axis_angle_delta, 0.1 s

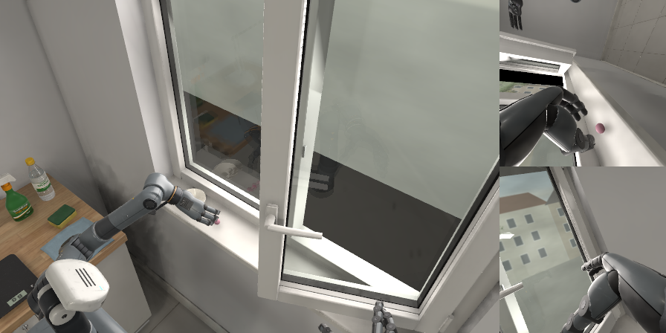R 395 -455 391, 74 58 -34, 67 -64 37, 96, tips 17 -13 122, 29 106 123, 6 107 125, -18 107 121. L 601 161 67, 63 -11 -77, 9 99 -7, 37, tips 17 -20 124, 26 -74 124, 6 -74 125, -15 -74 121. Camera -6 -515 1127, 58 46 -68, 62 -79 0

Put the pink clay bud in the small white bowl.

right position: 0.0 0.0 0.0
left position: 1.7 -0.8 -1.7; rotation: -0.88 -0.44 0.18 0.1; gripper: 3.4; thumb: 0.0 -0.3 0.0; index: 0.0 0.2 0.0; middle: 0.0 0.1 -0.1; ring: 0.0 0.1 0.0
